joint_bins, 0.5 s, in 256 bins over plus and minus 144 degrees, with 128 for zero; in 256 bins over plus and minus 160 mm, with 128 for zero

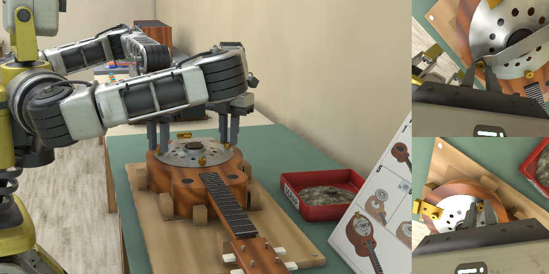R joints 106 29 -100 89 -76 88 30, 479 -116 99, 0 0 -100, 47 -88 0, 17. L joints 102 2 -89 102 -78 89 -51, 307 -76 99, 0 0 -100, 48 -88 0, 23. Torso joints 348. Base. Camera -146 -1092 485, 47 82 -31, 87 -50 0

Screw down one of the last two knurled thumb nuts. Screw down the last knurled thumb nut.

131 128 124 129 130 126 175 0 125 129 130 129 126 130 81 0 128 128 128 128
